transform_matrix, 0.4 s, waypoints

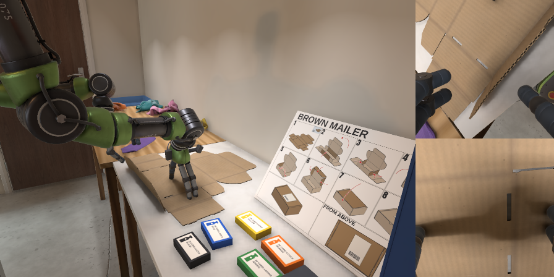R 480 -75 796, 2 -1 -100, 1 -100 1, 126, tips 0 -76 145, 12 74 146, -12 75 146. L 366 107 886, 47 2 -88, -76 -50 -42, 72, tips 0 45 146, 12 -44 147, -12 -44 146. Base. Camera 139 -773 1222, 51 80 -32, 84 -54 -1
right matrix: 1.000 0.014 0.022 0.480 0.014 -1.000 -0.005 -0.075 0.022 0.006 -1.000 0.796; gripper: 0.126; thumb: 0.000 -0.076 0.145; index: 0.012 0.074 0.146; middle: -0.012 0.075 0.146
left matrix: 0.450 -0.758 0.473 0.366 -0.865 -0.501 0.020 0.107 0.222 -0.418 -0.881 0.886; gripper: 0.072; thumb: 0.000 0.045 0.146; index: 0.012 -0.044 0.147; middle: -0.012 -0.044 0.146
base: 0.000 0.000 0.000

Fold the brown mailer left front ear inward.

right matrix: 0.999 0.033 0.015 0.476 0.033 -0.999 0.000 -0.075 0.015 0.000 -1.000 0.781; gripper: 0.118; thumb: 0.000 -0.070 0.147; index: 0.012 0.069 0.149; middle: -0.012 0.058 0.151
left matrix: 0.897 -0.107 0.429 0.349 -0.109 -0.994 -0.020 0.119 0.429 -0.029 -0.903 0.885; thumb: 0.000 0.045 0.145; index: 0.012 -0.044 0.146; middle: -0.012 -0.043 0.146
